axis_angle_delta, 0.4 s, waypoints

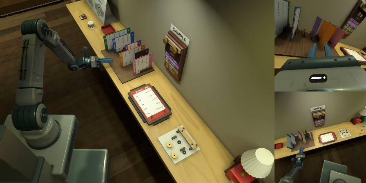R 565 -275 53, 23 -97 -7, -84 -24 49, 26. Base. Camera -407 -466 984, 61 2 -79, 1 -100 -1

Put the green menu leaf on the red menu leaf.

position: 8.1 5.2 0.3; rotation: -0.17 -0.88 0.45 25.7
base: 0.0 0.0 0.0
